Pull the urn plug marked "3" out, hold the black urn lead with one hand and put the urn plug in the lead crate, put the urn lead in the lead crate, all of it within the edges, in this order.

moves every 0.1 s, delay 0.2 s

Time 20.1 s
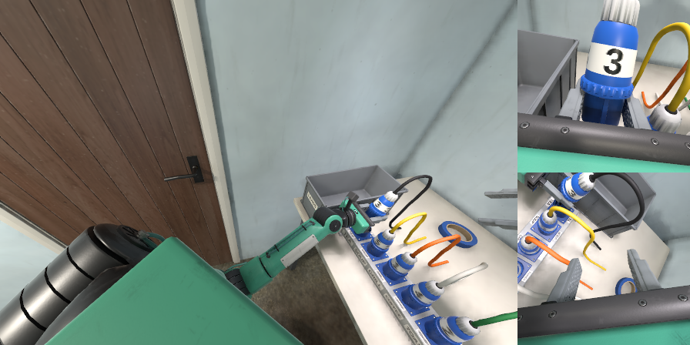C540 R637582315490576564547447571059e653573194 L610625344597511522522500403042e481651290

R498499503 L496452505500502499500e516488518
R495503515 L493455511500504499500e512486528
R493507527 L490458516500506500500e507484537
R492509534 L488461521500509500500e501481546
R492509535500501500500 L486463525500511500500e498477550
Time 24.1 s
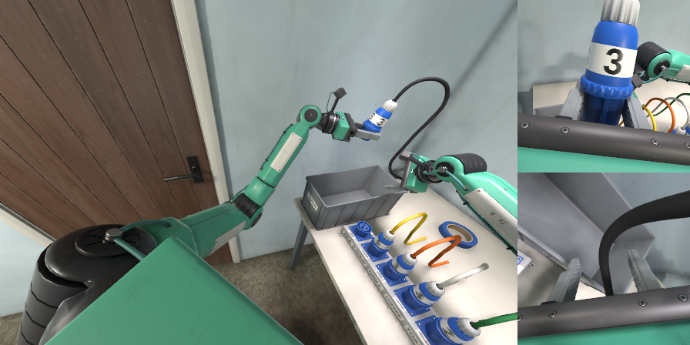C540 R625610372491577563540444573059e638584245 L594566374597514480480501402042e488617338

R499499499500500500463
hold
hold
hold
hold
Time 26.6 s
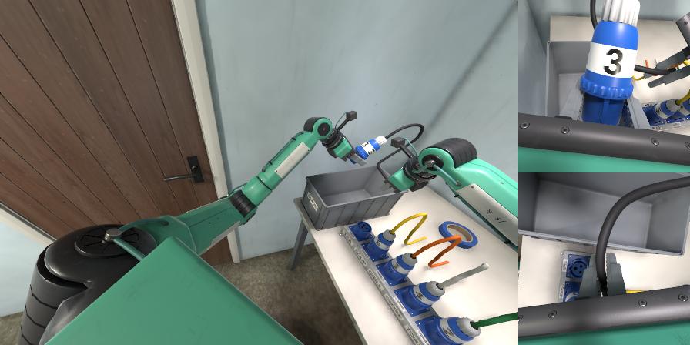C540 R606604353500591541587479545008e638580247 L595597377581558495496497400042e484616341

R481492483492515507500 L498526502501496513500
R482494485493515507500 L498527501501496512500
R482497486494514506500 L499531501501497512500e504496502
R485504491495511504500 L499538502500497513500e506496501
R489511496496509502500 L499546503499496515500e510497497
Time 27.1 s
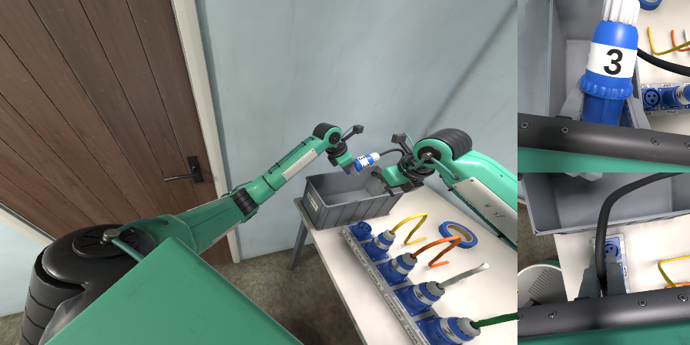C540 R597601345498596529598496520008e636579251 L594613379564576502504499400042e485614342

R492515499497508501500 L500551502499496515500e513498494
R493517500497507501500 L501552502499496515500e516497493
R493517501498506500500 L500553502499496515500e519496493
R493517501498506500500 L500553502499496515500e522493492
R493517500498506500500 L500551502499496514500
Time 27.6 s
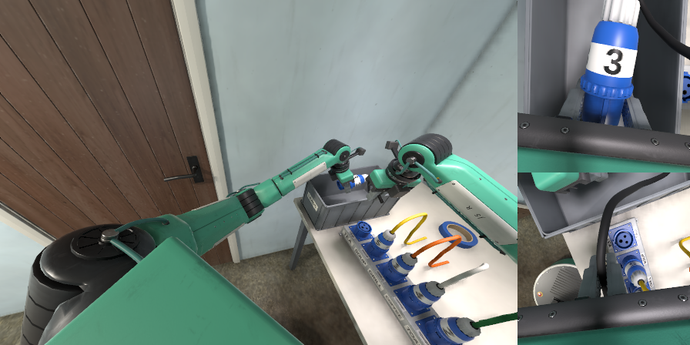C540 R592608344499598522600501503008e633583253 L595641380540592503511499401042e493613339

R493517500498507500500 L500547502500496513500
R493516500499507499500 L500538501500497509500
R493514500499506499500 L500529499500498505538
R494507500 L499516499
L499504499501499501500
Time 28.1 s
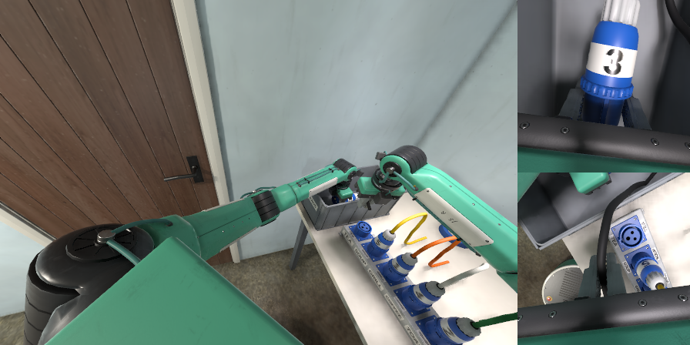C540 R589617344501598518600500491008e630587255 L595665382520598502517499401042e502609335

hold
hold
R500499499
hold
hold
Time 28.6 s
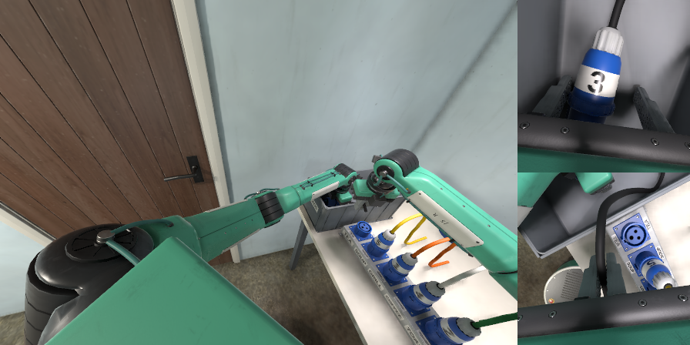C540 R588620345502598517599500489008e629588256 L595669382517598503518500402080e505609334

hold
hold
hold
L499497498
hold
hold
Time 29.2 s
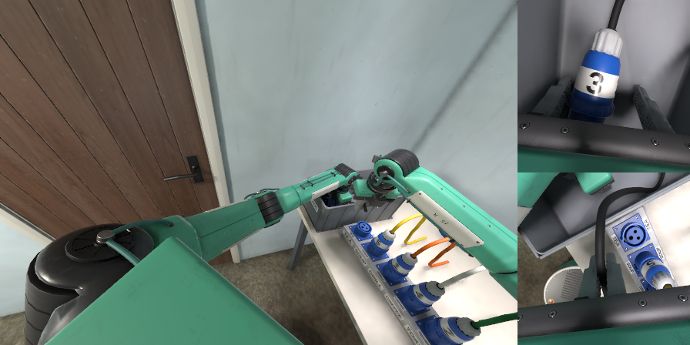C540 R588620345502598517599500489008e630588255 L595669382517598503518500402080e505609334

hold
L498477494500502499500
L497455490500504497500
L496446490501504496500e486497512
L494448492501504495500e487495513
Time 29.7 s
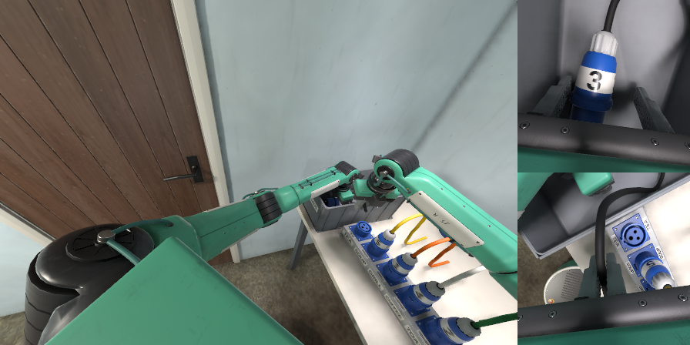C540 R588620344502598517599500489008e629588255 L595662380518598503516500401080e503609334

L491448493500504494500e485497512
L488450493500504492500e482501510
L483451492500504489500e477505509
L479453491500504487500e473509508
L475458490501504487500
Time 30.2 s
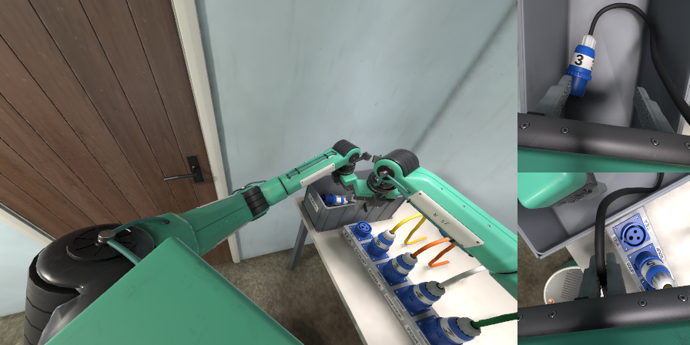C540 R588620345502598517599500489008e629588255 L590632376533594503508500400080e490611342

L471464489501504487500
L467474488500503488500
R498499502500502500500 L462484487500502489500
R493501518497508501500 L457493485500502490500
R488502534494513502500 L453500485499502490500
